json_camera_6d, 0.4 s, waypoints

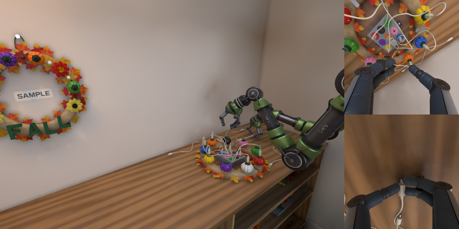R 634 170 1401, 1 94 34, 48 29 -82, 5, tips 0 -12 127, 12 10 130, -12 12 130. L 328 61 1054, -11 81 58, -97 -22 12, 29, tips 0 24 145, 12 -23 147, -12 -23 147. Base. Camera 630, -3 -95 -31
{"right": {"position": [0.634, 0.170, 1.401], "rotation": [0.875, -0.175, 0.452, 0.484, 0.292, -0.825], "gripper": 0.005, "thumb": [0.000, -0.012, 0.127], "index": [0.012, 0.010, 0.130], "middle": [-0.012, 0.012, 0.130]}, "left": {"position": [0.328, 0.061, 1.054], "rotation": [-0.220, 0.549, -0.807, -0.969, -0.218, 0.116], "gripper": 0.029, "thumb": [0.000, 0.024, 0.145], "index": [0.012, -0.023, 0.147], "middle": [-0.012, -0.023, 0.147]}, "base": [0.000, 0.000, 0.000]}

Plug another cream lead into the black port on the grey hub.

{"right": {"position": [0.622, 0.074, 1.366], "rotation": [0.877, -0.178, 0.446, 0.480, 0.306, -0.822], "gripper": 0.000, "thumb": [0.000, -0.004, 0.123], "index": [0.012, 0.004, 0.127], "middle": [-0.012, 0.005, 0.126]}, "left": {"position": [0.335, 0.050, 1.081], "rotation": [-0.121, 0.656, -0.745, -0.992, -0.055, 0.112], "gripper": 0.029, "thumb": [0.000, 0.024, 0.146], "index": [0.012, -0.022, 0.147], "middle": [-0.012, -0.023, 0.147]}, "base": [0.000, 0.000, 0.000]}
